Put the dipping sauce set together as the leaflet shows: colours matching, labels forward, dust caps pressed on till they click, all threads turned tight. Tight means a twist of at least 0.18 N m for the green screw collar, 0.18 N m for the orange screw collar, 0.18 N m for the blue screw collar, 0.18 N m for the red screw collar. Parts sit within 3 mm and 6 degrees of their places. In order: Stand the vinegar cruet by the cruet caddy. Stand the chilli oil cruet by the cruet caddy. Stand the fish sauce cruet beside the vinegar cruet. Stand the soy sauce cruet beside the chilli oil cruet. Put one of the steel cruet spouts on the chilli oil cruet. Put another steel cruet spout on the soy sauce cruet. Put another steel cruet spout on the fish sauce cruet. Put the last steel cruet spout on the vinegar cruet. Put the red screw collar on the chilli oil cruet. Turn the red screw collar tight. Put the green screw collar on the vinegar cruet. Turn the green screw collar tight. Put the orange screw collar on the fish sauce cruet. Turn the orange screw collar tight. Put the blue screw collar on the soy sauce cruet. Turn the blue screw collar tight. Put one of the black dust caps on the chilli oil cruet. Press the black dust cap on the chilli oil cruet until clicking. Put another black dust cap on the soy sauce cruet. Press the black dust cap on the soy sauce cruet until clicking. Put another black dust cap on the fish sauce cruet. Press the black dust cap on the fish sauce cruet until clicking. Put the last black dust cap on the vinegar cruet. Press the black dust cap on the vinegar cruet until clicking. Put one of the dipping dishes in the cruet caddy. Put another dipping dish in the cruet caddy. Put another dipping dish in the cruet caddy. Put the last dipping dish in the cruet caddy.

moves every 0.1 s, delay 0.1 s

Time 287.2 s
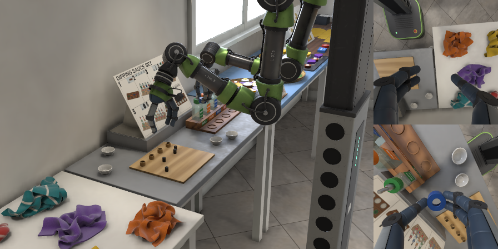C524 R518696781502600496552496414027t500477645i512522646m488521646e605647731 L480665625500600500437500422059t500538645i512462646m488462646e567650626

R523482586
R524484586
R523484585
R523486582
R520490571
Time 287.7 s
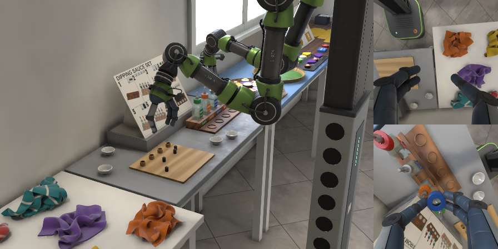C524 R526690813502600496552496414027t500477645i512522646m488521646e600645742 L480665625500600500437500422059t500538645i512462646m488462646e567650626

R516496557
R511504536
R506511519
R503510506500499500500
hold
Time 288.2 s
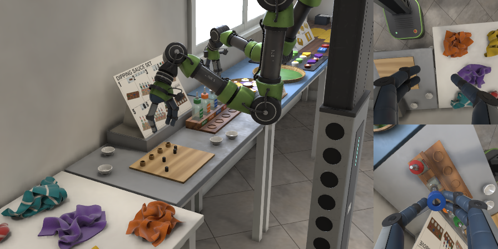C524 R530691832502600497552496414027t500477645i512522646m488521646e596640754 L480665625500600500437500422059t500538645i512462646m488462646e567650626

hold
R501500499501500500500
hold
hold
hold
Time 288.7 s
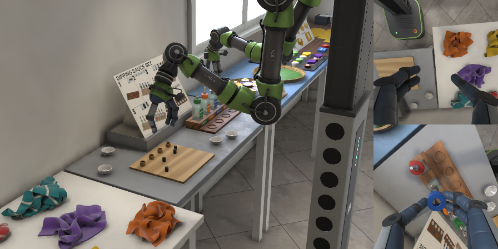C524 R530692832502600497552497415027t500477645i512522646m488521646e596640754 L480665625500600500437500422059t500538645i512462646m488462646e567650626

hold
Ri500492497
R500499499
R500499498
hold
hold
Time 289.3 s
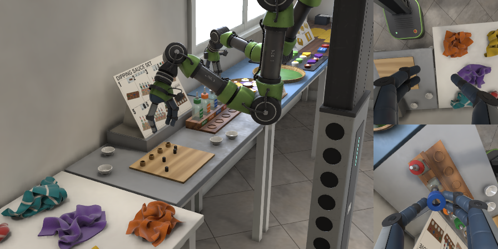C524 R530692832502600497552497415027t500477645i512521646m488521646e596640754 L480665625500600500437500422059t500538645i512462646m488462646e567650626

hold
R500498499500500499500
R499497500501500498500
R499500500
R499506499
R500515499
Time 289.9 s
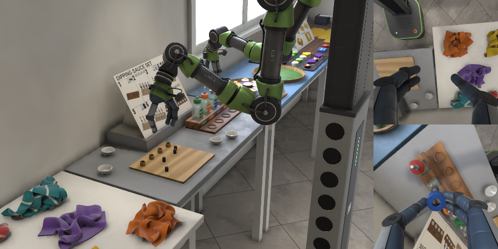C524 R530692832504600498552496415027t500477645i512521646m488521646e595640754 L480665625500600500437500422059t500538645i512462646m488462646e567650626

R501523499
R501527499
R501527499
R501522499
R501517499
